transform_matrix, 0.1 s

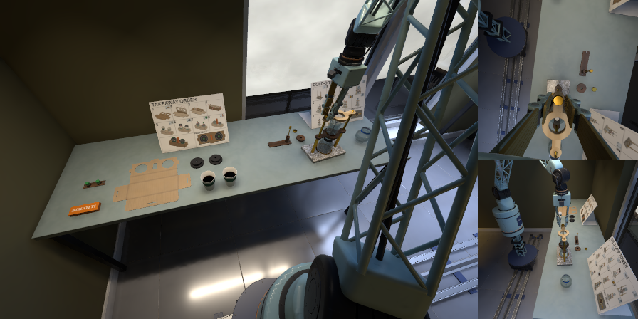R 719 -423 301, 0 0 -100, 100 1 0, 36. Base. Camera 56 191 847, 64 -16 -75, -24 -97 0
matrix: -0.009 1.000 0.001 0.719 1.000 0.009 0.000 -0.423 0.000 0.001 -1.000 0.301; gripper: 0.036
base: 0.000 0.000 0.000

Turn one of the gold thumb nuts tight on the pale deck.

matrix: -0.367 0.930 0.001 0.719 0.930 0.367 0.000 -0.423 0.000 0.001 -1.000 0.301
